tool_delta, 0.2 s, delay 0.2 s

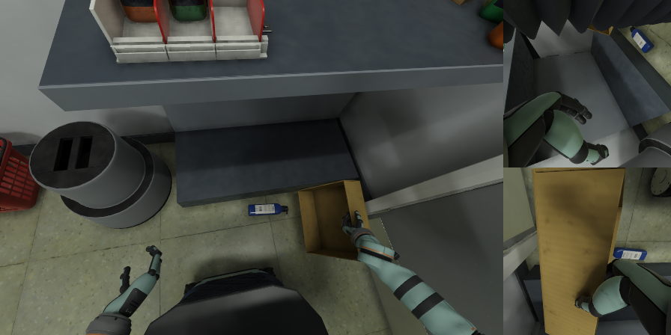R 441 675 117, 49 27 83, -40 91 -6, 0, tips 12 34 104, 16 45 105, 4 44 105. L -206 511 -27, -46 65 60, -78 3 -63, 45, tips 13 -10 104, 17 -68 106, 3 -69 105. Base. Head -11 38. Camera 1037, 9 92 39, 100 -10 0

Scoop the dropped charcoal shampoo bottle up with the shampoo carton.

R500509504503500496500t500520491i501484492m501490494 L501500501500500500499t500500500i500500500m500500500 B500500500
